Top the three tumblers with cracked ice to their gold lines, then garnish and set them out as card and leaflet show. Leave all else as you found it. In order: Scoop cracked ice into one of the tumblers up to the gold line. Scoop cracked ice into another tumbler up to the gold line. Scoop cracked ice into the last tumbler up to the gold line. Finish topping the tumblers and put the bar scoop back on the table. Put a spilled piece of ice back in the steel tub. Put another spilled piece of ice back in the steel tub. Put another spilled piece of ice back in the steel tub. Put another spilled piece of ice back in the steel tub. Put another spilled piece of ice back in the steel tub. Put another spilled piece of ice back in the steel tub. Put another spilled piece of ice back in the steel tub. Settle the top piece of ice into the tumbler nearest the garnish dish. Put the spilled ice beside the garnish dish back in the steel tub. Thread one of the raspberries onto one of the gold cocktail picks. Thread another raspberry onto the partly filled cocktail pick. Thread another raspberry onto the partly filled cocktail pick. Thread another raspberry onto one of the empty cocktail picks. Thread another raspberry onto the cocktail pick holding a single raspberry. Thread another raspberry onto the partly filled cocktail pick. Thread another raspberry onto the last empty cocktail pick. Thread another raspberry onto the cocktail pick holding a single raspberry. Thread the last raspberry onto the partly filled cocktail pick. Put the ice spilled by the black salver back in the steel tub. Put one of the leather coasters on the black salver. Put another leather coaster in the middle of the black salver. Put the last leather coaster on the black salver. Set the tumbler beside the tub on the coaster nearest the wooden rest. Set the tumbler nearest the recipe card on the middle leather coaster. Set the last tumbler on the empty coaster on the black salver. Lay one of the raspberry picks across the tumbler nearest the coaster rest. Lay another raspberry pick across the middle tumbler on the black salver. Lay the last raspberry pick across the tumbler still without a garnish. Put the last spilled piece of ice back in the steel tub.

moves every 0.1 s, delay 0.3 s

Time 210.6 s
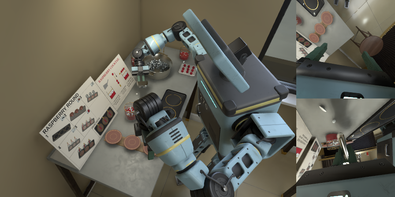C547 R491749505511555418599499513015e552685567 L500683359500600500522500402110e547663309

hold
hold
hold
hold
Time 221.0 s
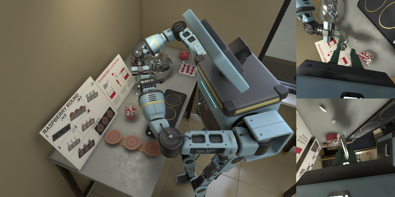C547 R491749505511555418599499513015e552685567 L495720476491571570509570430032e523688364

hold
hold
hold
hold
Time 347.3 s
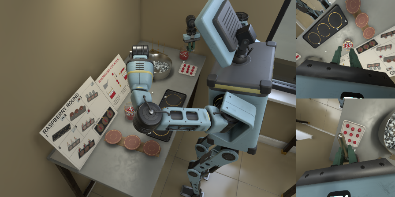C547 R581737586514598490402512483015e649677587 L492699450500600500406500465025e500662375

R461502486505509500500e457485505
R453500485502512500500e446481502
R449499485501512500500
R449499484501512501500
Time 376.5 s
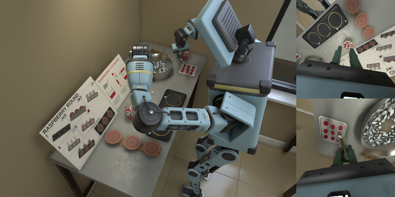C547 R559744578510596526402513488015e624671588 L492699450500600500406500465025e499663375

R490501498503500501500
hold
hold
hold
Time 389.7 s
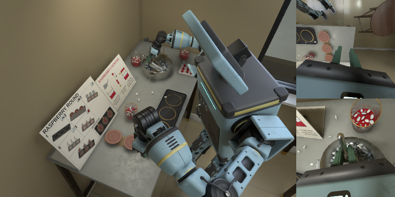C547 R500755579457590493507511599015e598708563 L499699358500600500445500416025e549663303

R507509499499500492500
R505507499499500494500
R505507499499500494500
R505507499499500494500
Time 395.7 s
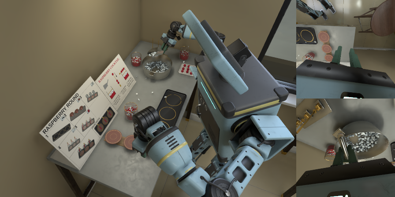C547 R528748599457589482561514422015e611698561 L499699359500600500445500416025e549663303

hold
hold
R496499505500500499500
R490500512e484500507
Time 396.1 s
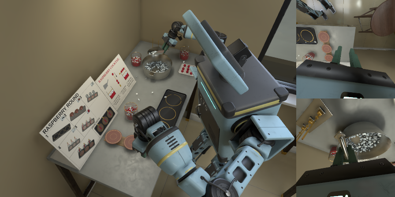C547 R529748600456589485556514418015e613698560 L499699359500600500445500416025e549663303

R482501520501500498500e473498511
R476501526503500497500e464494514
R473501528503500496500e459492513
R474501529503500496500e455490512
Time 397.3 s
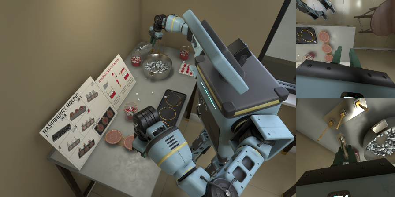C547 R508748623474597497558513420015e576689569 L499698359500600500445500416025e549663303

R498494498507500490500
R497493497506500491500
R497493497506500491500
R497493498506500492500
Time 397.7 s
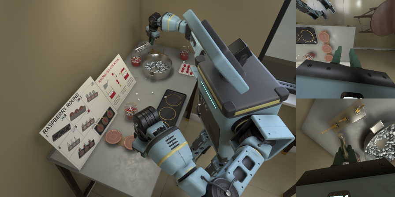C547 R507745622492599510561513421015e572686569 L499699359500600500445500416025e549663303

R497494498505500493500
R497495498504500494500
R497495498504500495500
R497496497504500495500
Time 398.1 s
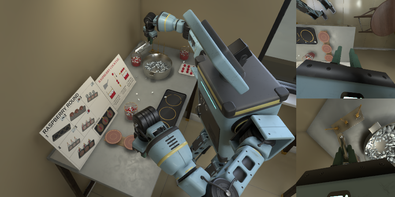C547 R505742621504598519562512422015e568684569 L499699359500600500445500416025e549663303

R498496498503500496500
R498496498502500496500
R497496498503500496500
R497496498503500496500
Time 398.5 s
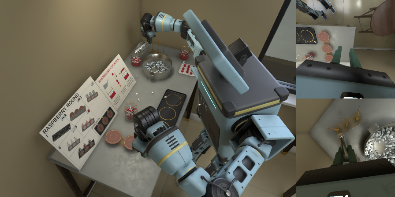C547 R504740620512596525563512423015e564683568 L499699359500600500445500416025e549663303

R498496498503500495500
R497496498503500495500
R497496498503500496500
R497495498503500496500
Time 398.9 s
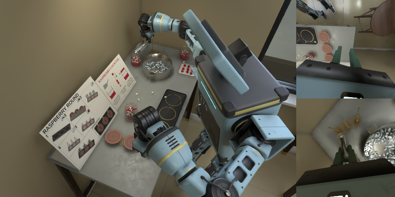C547 R503738619518594529564511424015e561682568 L499699359500600500445500416025e549663303

R497495497504500495500
R497495497504500495500
R496495497504500495500
R495495497504500495500
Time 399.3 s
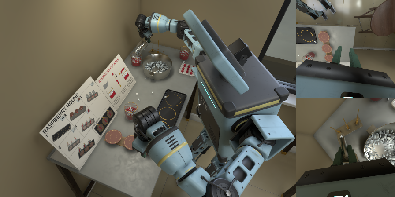C547 R502736618525591534564510424015e558682567 L499699359500600500445500416025e549663303

R496496497504500495500
R496496497503500494500
R497496498503500495500
R497496498502500497500
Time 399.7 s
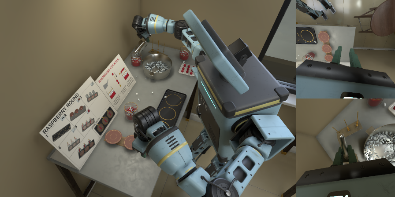C547 R500734617531587539565510425015e554681566 L499699359500600500445500416025e549663303

R499497499501500499500
hold
R501499500
R502499501498500503500
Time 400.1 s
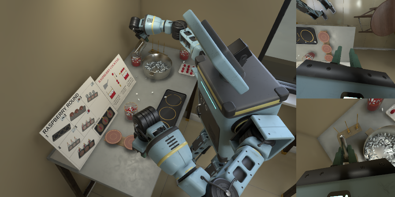C547 R499733616537583542566509425015e549681564 L499699359500600500445500416025e549663303

R505499503494500508500
R508500506491500512500
R509502507490500514500
R509503507490500515500
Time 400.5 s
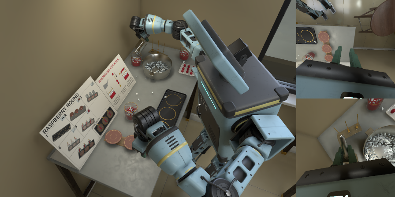C547 R499732616534585541565510425015e550681565 L499699358500600500445500416025e549663303

R509506506489500515500
R508510506489500515500e524507504
R507511506489500516500e522509503
R507511505489499515500e519509502
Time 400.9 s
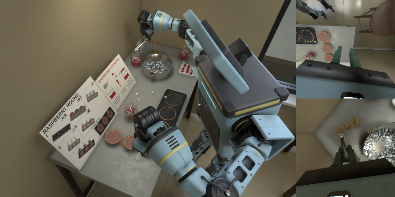C547 R503733620515595527563512423015e561682568 L499699359500600500445500416025e549663303

R506507502491496512500
R503503498494492508500
R500498493497487505500
R498495489499483502500
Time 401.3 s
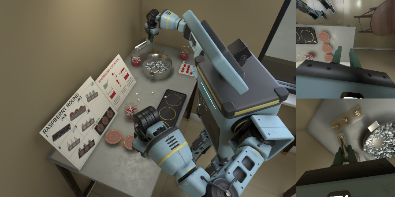C547 R506738622495599512561512422015e570685569 L499698359500600500445500416025e549663303

R497494487499481501500
R497494487499481500500
R498494487500482500500
R498495487500482500500
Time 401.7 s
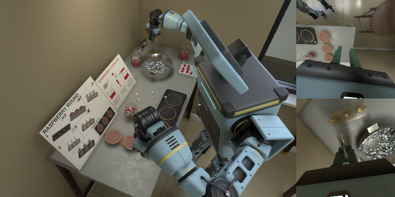C547 R507738619486599504574513434015e575686569 L499698359500600500445500416025e549663303

R498495487500481500500
R497495486499481501500e501503500
R497495486499482501500e501503500
R498496487500482500500e500503500
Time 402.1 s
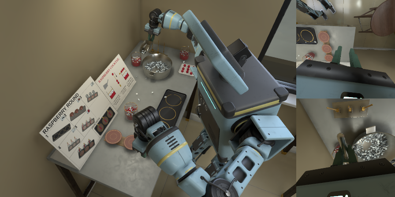C547 R505735613486599499591513461015e576686569 L499699359500600500445500416025e549663303

R498496487500481500500
R498497487499481500500
R498496486499482501500
R497496486500482501500
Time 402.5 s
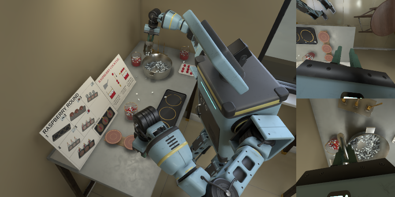C547 R504733607487599495599513489015e577687569 L499699359500600500445500416025e549663303

R498497487500482500500
R498497487500481500500
R498497486499481500500
R498498486499482500500
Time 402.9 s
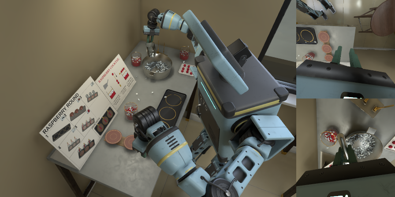C547 R503732601488599491598513514015e577687569 L499698359500600500445500416025e549663303

R498498486500482500500
R498498487500482500500
R498499487499481500500e496501500
R498499486499481500500e498503499
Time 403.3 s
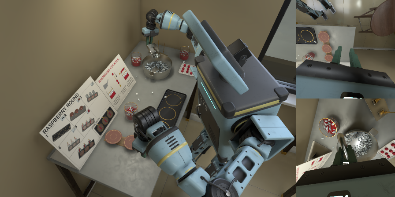C547 R502731595492599488589513544015e576686569 L499699359500600500445500416025e549663303

R499499486500482500500
R499500487500482500500
R498499487499482501500
R498500487500481500500
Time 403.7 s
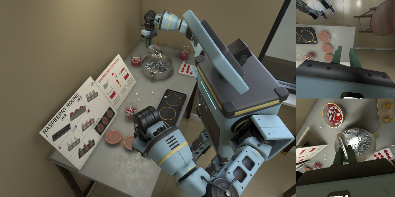C547 R502731589496599486573513568015e575686569 L499699359500600500445500416025e549663303

R498500487500481499500
R498500488500483500500
R499500493500490500500
hold
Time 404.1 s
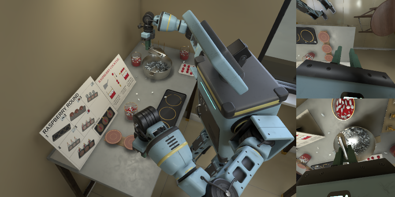C547 R501731583500599485550513586015e574685569 L499698359500600500445500416025e549663303

hold
R500500500
hold
hold
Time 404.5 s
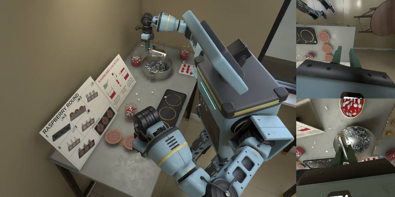C547 R500731580503599485539513591015e573685569 L499699358500600500445500416025e549663303

R499500494500492500500
R499501489500484500500
R498501487500481500500
R498501487499481500500
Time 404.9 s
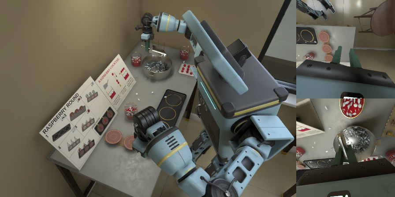C547 R500731580503599485538513592015e573685569 L499699359500600500445500416025e549663303

R498501487499482500500e495502500
R498502487500482500500e493502500
R497502488500481500500e495499499
R498503488500481500500e494500500
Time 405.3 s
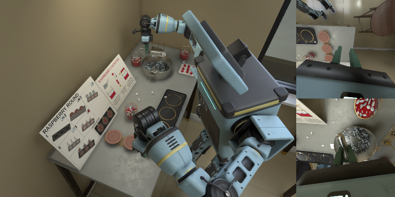C547 R499731575506599486513513598015e571684569 L499699358500600500445500416025e549663303

R498503488500482499500e494500499
R497501488500482500500
R497503488500482500500
R497503488500482500500
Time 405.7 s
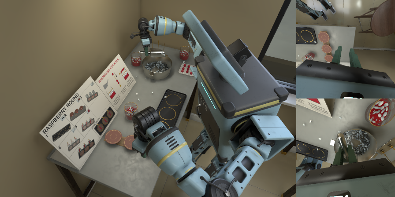C547 R499733569511599489485513598015e569685569 L499699358501600500445500416025e549663303

R497503488500481500500
R497503489500481500500
R497504489500482500500
R497504489500482500500
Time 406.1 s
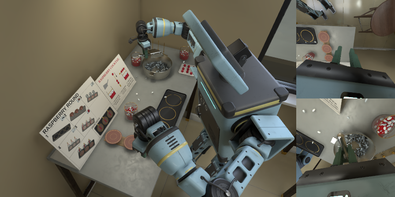C547 R497734563514599493455513588015e566684569 L499699359500600500445500416025e549663303

R497504488500482500500
R496504488500482500500
R496504489501482500500
R497503490500482500500
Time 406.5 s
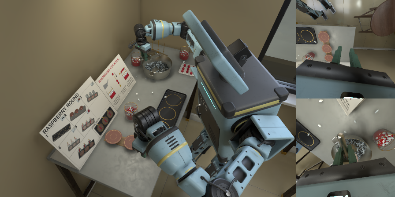C547 R496736558515599497431513571015e564683568 L499699359500600500445500416025e549663303

R499502491499483501500
R502499493497485502500
R509493498491491504500
R516486502486496506500e530509505
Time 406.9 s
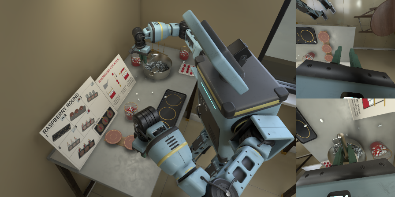C547 R494738553515599501414513550015e561682568 L499699358500600500445500416025e549663303

R521482505484499507500
R522480506483500507500
R522480507483500507500
R520480506484500507500
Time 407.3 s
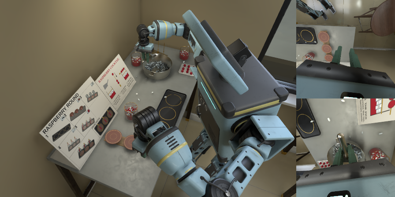C547 R499734553508599488408512537015e568684569 L499698358500600500445500416025e549663303

R516484505487500506500
R511489504492500504500
R506495501496500501500
hold
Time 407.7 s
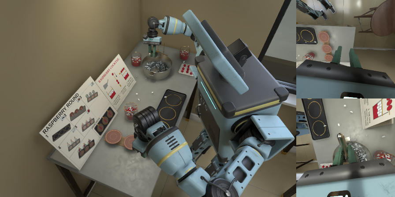C547 R508725556497593464407511534015e583689569 L499699359500600500445500416025e549663303

hold
hold
R500500501
hold
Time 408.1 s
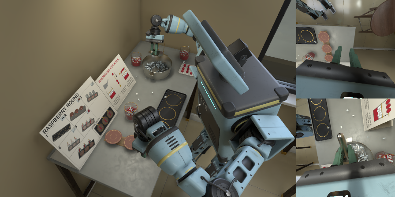C547 R510723556496591459406511533015e587691569 L499699358500600500445500416025e549663303

hold
hold
R498507495499500501500e501506499
R495515490497500501500
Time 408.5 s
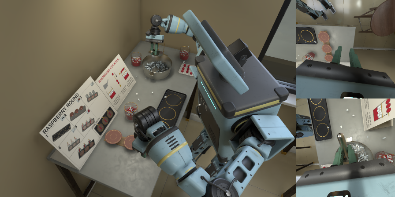C547 R510723556496591459406511534015e587690569 L499699359500600500445500416025e549663303

R493525485495499501500
R492530482494499502500
R494528486494500503500
R497522493494501503500
